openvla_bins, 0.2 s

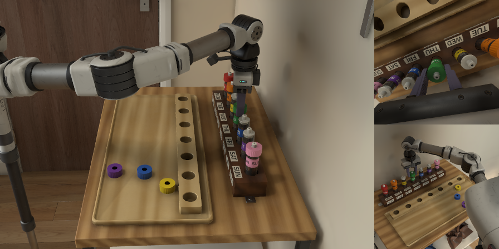R 146 -47 1190, -1 85 52, 10 -52 85, 37. Base. Camera 696, 2 -85 -53

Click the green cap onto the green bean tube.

128 121 124 128 128 128 63 128 128 128
